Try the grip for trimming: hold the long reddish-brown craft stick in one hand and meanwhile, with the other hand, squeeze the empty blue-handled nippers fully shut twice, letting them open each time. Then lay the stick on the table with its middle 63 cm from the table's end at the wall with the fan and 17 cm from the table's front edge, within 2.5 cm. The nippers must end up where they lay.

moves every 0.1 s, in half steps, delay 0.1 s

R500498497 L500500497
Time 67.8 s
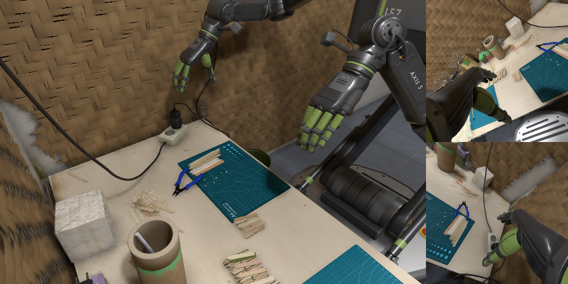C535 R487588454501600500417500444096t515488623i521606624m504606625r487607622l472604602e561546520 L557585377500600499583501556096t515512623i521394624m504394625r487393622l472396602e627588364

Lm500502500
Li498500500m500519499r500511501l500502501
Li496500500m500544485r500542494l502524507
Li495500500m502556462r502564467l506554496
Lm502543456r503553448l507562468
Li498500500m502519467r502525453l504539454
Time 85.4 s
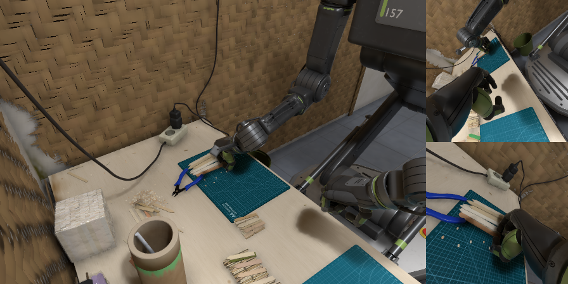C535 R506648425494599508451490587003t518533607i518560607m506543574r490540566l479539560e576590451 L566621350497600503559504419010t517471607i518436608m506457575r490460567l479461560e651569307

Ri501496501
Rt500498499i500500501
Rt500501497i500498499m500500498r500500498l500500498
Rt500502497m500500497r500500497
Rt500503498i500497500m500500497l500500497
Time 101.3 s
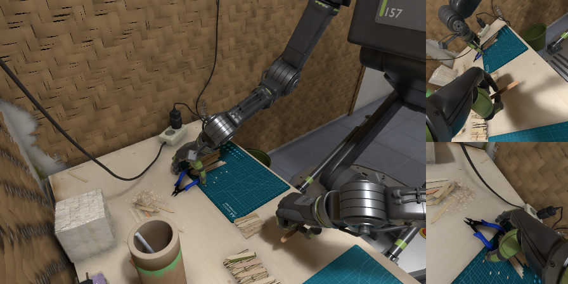C535 R480644410500600500417500555080t515499624i524594625m506594625r490540566l478539560e553584452 L543632349498600503562503422000t517466607i519445608m506456564r490458558l479459552e626565306

hold
L502498501
Rt500506500i500495500m500495500
hold
Rt500506500i500495500m500495500
Rt500506500i500495500m500495500
Rt500506500i500495500m500495500
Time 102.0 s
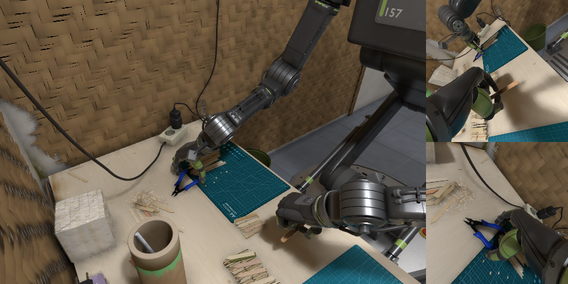C535 R480644410500600500417500555071t515504624i524589625m506590625r490540566l478539560e553584452 L543632350498600503562503422000t517466607i519445608m506456564r490458558l479459552e626565306

Ri500495500m501500500
Rt500500501i500495500m500502500
Rt500499500i500495500
Rt500501500i500499500m500499500
Rt500507500i500498500m500496500r500500499l501500499
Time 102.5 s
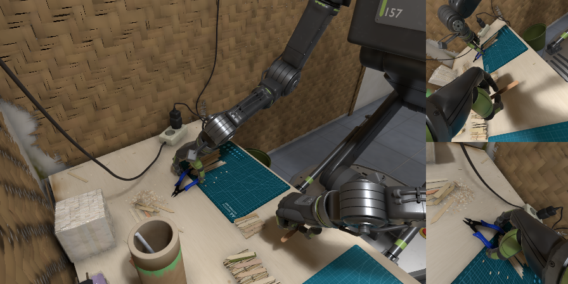C535 R480644410500600500417500555064t515507625i524583625m506589625r490540566l478539560e553584452 L543632350498600503562503422000t517466607i519445608m506456564r490458558l479459552e626565306

Rt501513500i499496500m500493500r500500497l501500497
Rt501517499i499494500m500493499
Rt501514499r500500497
Rt500513498i500491499m500493499r500500497l501500497
Rt500510498i500489498m500493499r500500497 Lt499496498r500499499
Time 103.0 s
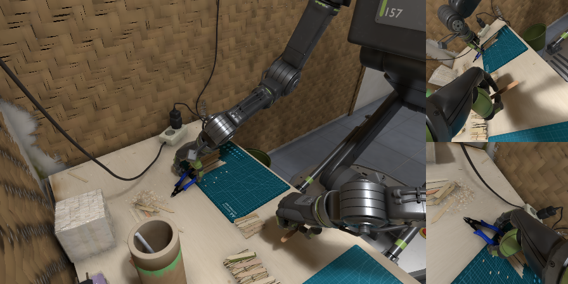C535 R480644410501600500417501555047t516518624i523579626m506581625r490540563l479539557e553584452 L543632350498600503562503422000t517466607i519445608m506456564r490458558l479459552e626565306

Rt500510498i500488498m500492499r500500497
Rt500511498r500500497l500500498
Rt500512499l500500498
Rt500516497i499490498m500494499r500501497l500501498
Rt501522496i498487498m500491499
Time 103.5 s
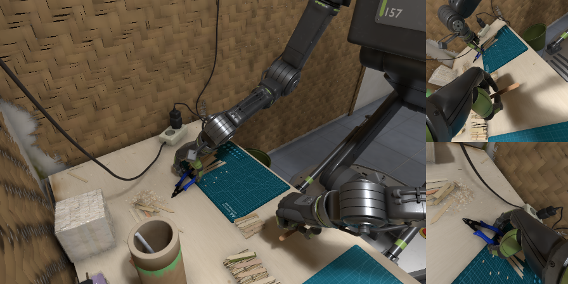C535 R480644410500600500417500556043t515518624i524575625m506577624r491540559l479539553e553584452 L543632350498600503562503422000t516466607i519445608m506456564r490458557l479459552e626565306

Rt501523495i498486498m499491498l500501499
Rt501524495i498485498m499490498r499501499l500501499
Rt501524494
Ri499485497r499501499l500501499
hold
Rt501518496i499489497m500492498r500501499
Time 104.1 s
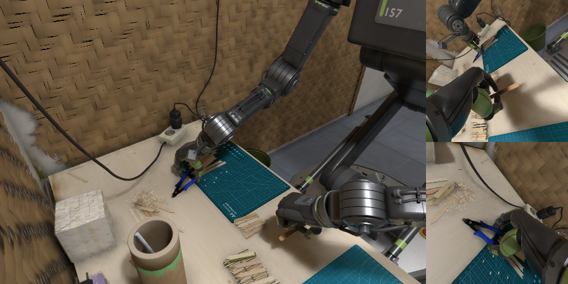C535 R480644410500600500417500556042t515519624i524575626m506576625r490542557l478541551e553584452 L543632350498600503562503422000t516466607i519445608m506456564r490458557l479459552e626565306

Rt500506499i499496499m500497499r501500500
Rt500499500i499501500m500501500r500500501l500499501
Rt500497500i500503500m500503500
Rt500496500i500504500m500504500
hold
Rt500497500
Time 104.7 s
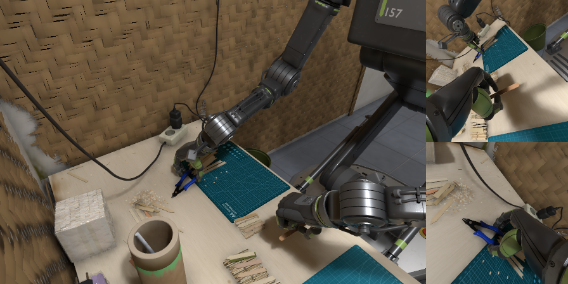C535 R480644410500600500417500556047t515517624i524578625m506579625r490542557l478540552e553584452 L543632350498600503562503422000t516466607i519445608m506456564r490458557l479459552e626565306

Rt500497500
hold
Rt500497500
hold
R498496499504500498500
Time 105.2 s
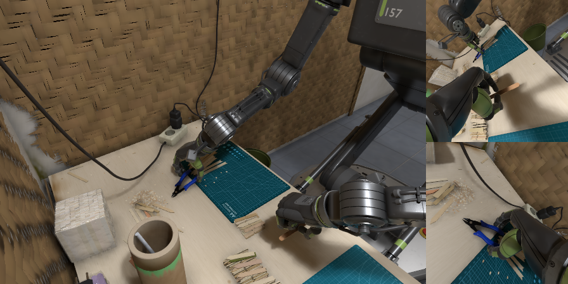C535 R480644410501600500417500555051t515514624i524580625m506581625r490542557l478540552e553584452 L543632350498600503562503422000t516466607i519445608m506456564r490458557l479459552e626565306

R500492497508500496500t500498501
R500490497508500496500
R500490497508500496500
R498492499505500496500t500504500i500498500r500499509l501499508
Rt501510499i499496500m500497500r500499507l501499506
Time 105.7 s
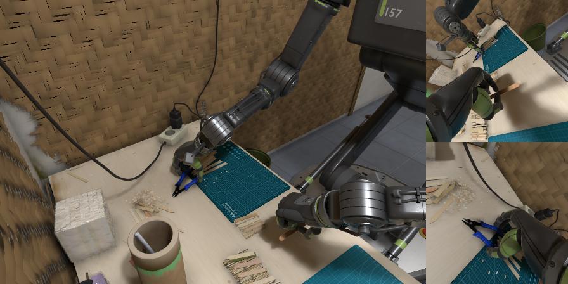C535 R480643410504600506417500556055t515511625i524580625m506582625r490542557l478540552e551583449 L543632350498600503562503422000t516466607i519445608m506456564r490458557l479459552e626565306

Rt501515498i499493499m500494499r500500503l501500502
Rt501511498i499495499r500500497
Rt500507499i500495499m500496499r500500497
Rm500497500r500500497l500500498
Rt500500501m500498501r500501497l500500498
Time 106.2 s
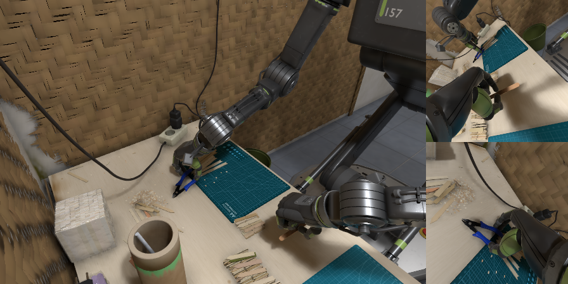C535 R480642410505600506417500556038t516523623i523574625m506576624r490541561l479540555e550583448 L543632350498600503562503422000t516466607i519445608m506456564r490458557l479459552e626565306

Ri500498501r500501498l500501498
Rl500501500
Rr500500501l500500501
Ri500498500m500499500r500500502l501499502
Rt500503499i500496499m500497499r500499503l501499502
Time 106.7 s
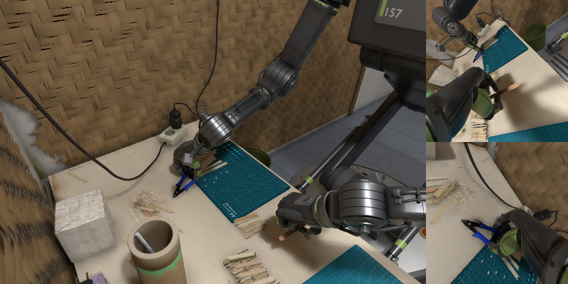C535 R480642410504600506417500556036t515522624i523573626m506575625r490542559l478541554e550583448 L543632350498600503562503422000t516466607i519445608m506456564r490458557l479459552e626565306

Rt500508499i500494499m500495499r500500501
Rt501513497i499492498m500493498r500501498l500501498
Rm500495499r500500497
Rt501513497i499493499m500494499r500500497
Rm500495499r500501497l500501498
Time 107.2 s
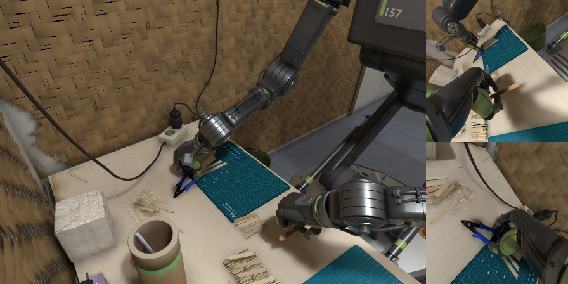C535 R480642410505600506417500556032t515524624i524570625m506571624r490542559l479541554e550583448 L543632350498600503562503422000t516466607i519445608m506456564r490458557l479459552e626565306

Rl500501498
hold
hold
Rt501508498i500496499m500497499
Rt500501500i500499500m500499500 Lt501495497i501504499
Rt500498500i500502500m500502500
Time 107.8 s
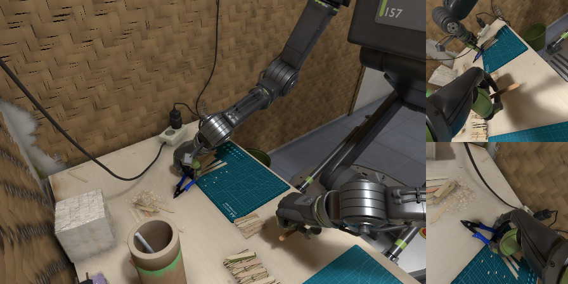C535 R480642410505600506417500556032t515523624i524570625m506571625r490542557l478542551e550583448 L543632350498600503562503422000t516466607i519445608m506456564r490458557l479459552e626565306

Rt500496500i500504500m500504500
Rt500491500i500510500m500509500r500499502l500499501
Rt500477500i500523499m500521500r500497503
Rt500475499i499520499m500523499r500498506l501498505
Rt500483500i500511500m500515500l500500504
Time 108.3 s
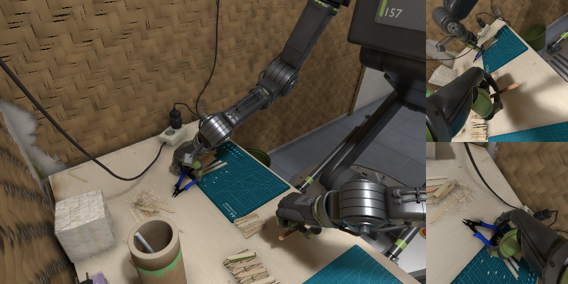C535 R480642410505600507417500556063t515509624i524586626m506587625r490540559l478541552e550583448 L543632350498600503562503422000t517465606i519445609m506456564r490458557l479459552e626565306

Rt500496500i500501500m500502500r500500504l500499503
Rt500503501m500495501l500500502
Rr500500502
Rt500503500r500500502l500500502 Lt500497499i500505497
Rl500500502
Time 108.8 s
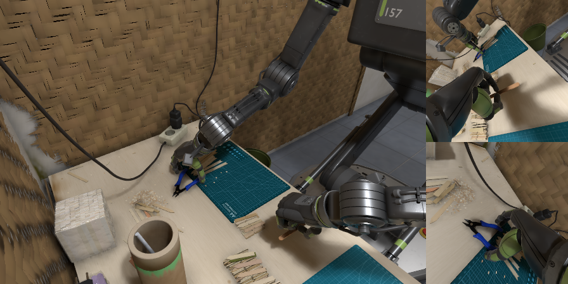C535 R480642410504600507417500556076t515501625i524592625m506592625r490540564l478540557e550583448 L543632350498600503562503422000t517465606i519445609m506456564r490458557l479459552e626565306

Rr500500502
Rl501499501
Rl501499501
R502500501499500502500
R502502501496500502500
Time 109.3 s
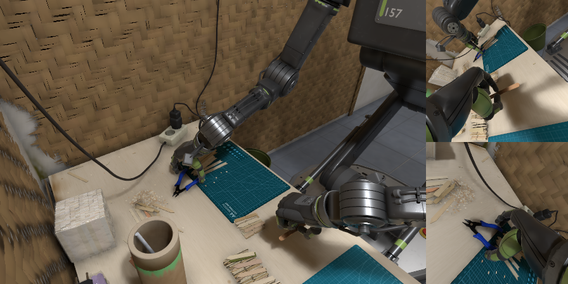C535 R480642410504600506417500556074t515502624i524592625m506591625r490540566l479539559e550583448 L543632350498600503562503422000t516466606i519445609m506456564r490458557l479459552e626565306

R502502501495500504500
R502502501495500504500
R502504504495500504500
R502504504495500504500
R502502501495500504500
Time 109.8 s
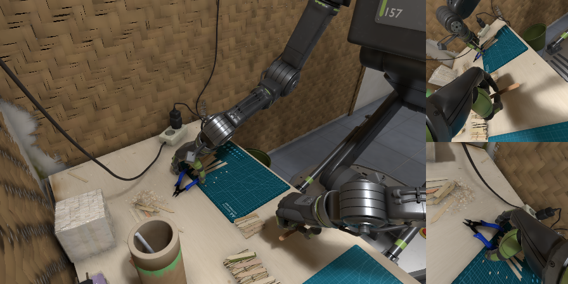C535 R480644410502600502417500556074t515502624i524592625m506591625r490540566l479539560e552584450 L543632350498600503562503422000t516466606i519445609m506456564r490458557l479459552e626565306

hold
hold
Li501505496
hold
hold
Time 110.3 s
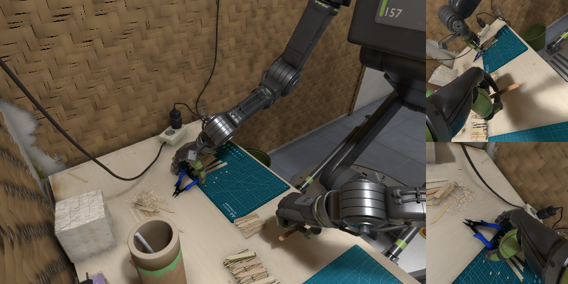C535 R480644410500600500417500555074t515502624i524592625m506591625r490540566l479539560e553584451 L543632350498600503562503422000t516466607i519446609m506456564r490458557l479459552e626565306

hold
hold
hold
Lt501496497i501504498
hold
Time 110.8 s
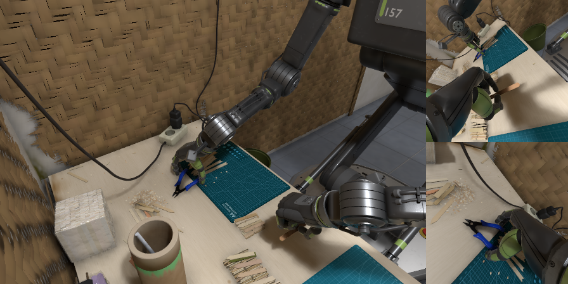C535 R480644410500600500417500556074t515502624i524592625m506591625r490540566l479539560e553584451 L543632350498600503562503422000t517466607i519446608m506456564r490458557l479459552e626565306

hold
Rt500506500i500494500m500495500
hold
Rm500495500
Rt500501500i500495500m501500500
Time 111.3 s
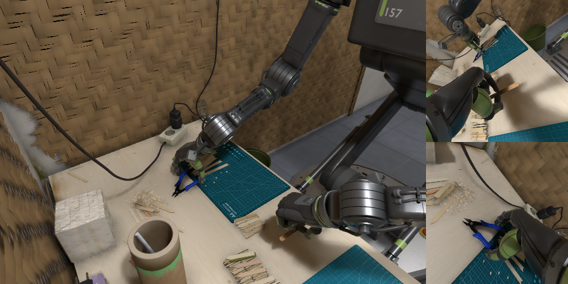C535 R480644410500600500417500555067t515505624i524586625m506588625r490540566l479539560e553584451 L543632350498600503562503422000t517466607i519446608m506456564r490458557l479459552e626565306

Ri500495500m500501500
Ri500495500
Rt500503500i500499500m500498500
Rt500509500i500498500m500495499r500500498l500501499
Rt500515500i499496500m500493499r500500497l500500497
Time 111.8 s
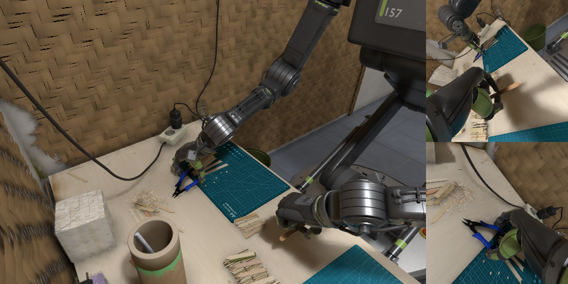C535 R480644410500600500417500556064t515506624i524582625m506587625r490540566l479539560e553584451 L543632350498600503562503422000t517466607i519446608m506456564r490458557l479459552e626565306

Rt501516499i499494499m500494499l501500497
Rt501515499i499491500m500493500r500500497l501500497
Rt501512499i500490499m500493500r500500497l501501497
Rt500509499i500489499m500493499
R500498500503500500500t500511498i500489498m500493499r500500497l500500498
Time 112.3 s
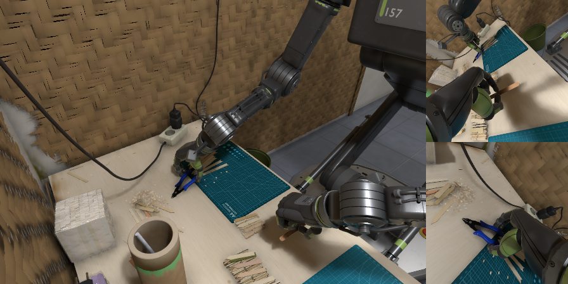C535 R480644410501600500417500555044t516518624i523576625m506578625r491540562l479540555e553584451 L543632350498600503562503422000t517466607i519446608m506456564r490458557l479459552e626565306

R500496500505500496500t500512498r500500497l500500498
R501492498508500496500t500513498l500500498
R500490497508500496500t501514498i499491499r499501498l500501498
R500492497505500496500r499501498
R500494497504500498500
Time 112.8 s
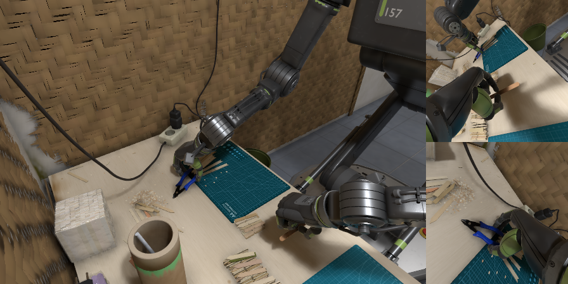C535 R480643410504600506417500556043t515517624i524574625m506576625r490540558l479540552e551583449 L543632350498600503562503422000t517466607i519446608m506456564r490458557l479459552e626565306

hold
Rr500501499l500501499
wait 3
Rt501508499i499495499m500497499r500501500
Rt500501500i500499500m500499500r500500501
Rt500498500i500502500m500502500r500499500
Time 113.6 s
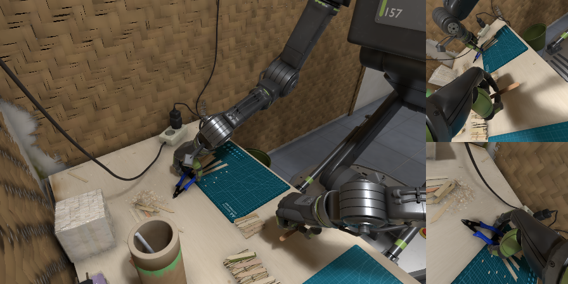C535 R480642410504600507417500556043t515517624i524574625m506576625r490542557l478542551e551583448 L543632350498600503562503422000t517466607i519446608m506456564r490458557l479459552e626565306

Rt500496500i500504500m500504500r500499500
hold
hold
hold
hold
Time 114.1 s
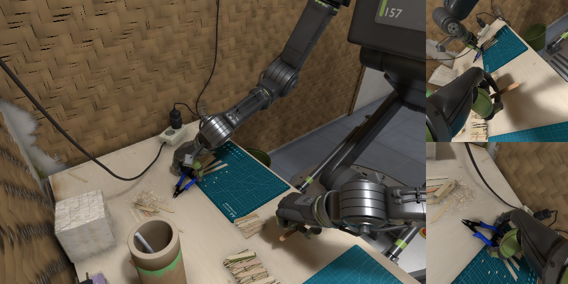C535 R480642410504600507417500556052t514512624i524579625m506581625r490541557l478542551e551583448 L543632350498600503562503422000t517466607i519446608m506456564r490458557l479459552e626565306

R500496500501500498500t500501500
R500494500502500497500
R500494500502500497500
R500496500
Rt500502500
hold
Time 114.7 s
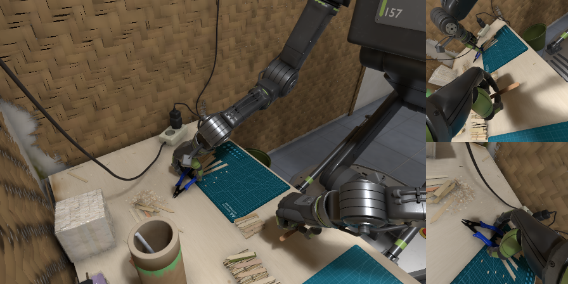C535 R480642410506599508417500556052t514512624i524579625m506581625r490541557l478542551e550582447 L543632350498600503562503422000t517466607i519446608m506456564r490458557l479459552e626565306

Rt501502500
Ri500496500m500497501r500499507l500498506
Rt501500500i500495500m500496501r500500509l501497509
Ri500495500m500495500r500500508
Ri500501500m500494500
Rm500494500
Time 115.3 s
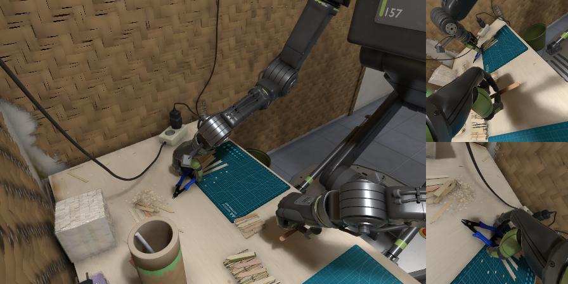C535 R480642410506599508417500556049t515512624i524575626m506577626r490540565l479539559e550582447 L543632350498600503562503422000t517466607i519446608m506456564r490458557l479459552e626565306

Ri500499500m500499500
Rt500507500i499495500m500499499l500501499
Rt500513499i499492499m500498498r500500497l500500498
Rt500516498i499492499m500494498l501500497
Rr500500497l501500497
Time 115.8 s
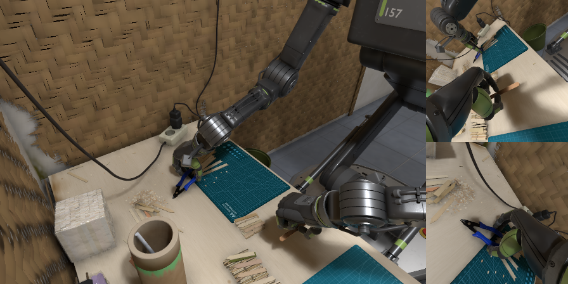C535 R480642410506599508417500556042t515516624i523573625m506574625r490540565l479539559e550582447 L543632350498600503562503422000t517466607i519446608m506456564r490458557l479459552e626565306

Rt501513498i499490499m500491499r500500497
Ri499490498r500500497l500500497
Rr500500497
Rt501512498i500493498m499494498l500500498
Rt500505499i500498499m500498499r500501500l500500501
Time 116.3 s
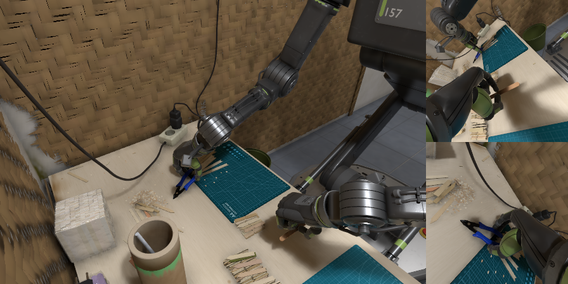C535 R480642410506599508417500556039t515517624i523570625m507572625r490540560l479539555e550582447 L543632350498600503562503422000t517466607i519446608m506456564r490458557l479459552e626565306

Rt500500499i500502500m500501500r500500502
Rt500498500i499504500m500504500
Rt500496500i500505500m500505500
Rt500487500i500516500m500516500r500500502l500500502
Rt500476499i500522500m500524499
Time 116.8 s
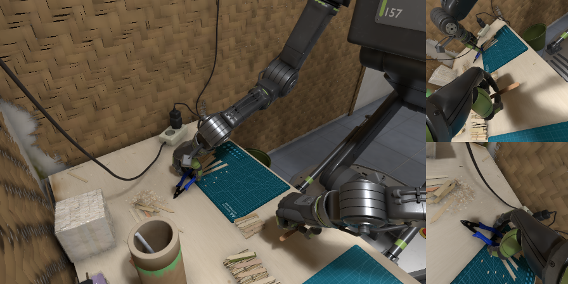C535 R480642410506599508417500556046t515514624i523574625m506576625r491540562l479539555e550582447 L543632350498600503562503422000t517466607i519446608m506456564r490458557l479459552e626565306

Rt500481500m500519500r500500502l500500503
Rt500492500m500509500r500500502
Rt500502500
Rm500499500r499500502l500500501
Rt500502500
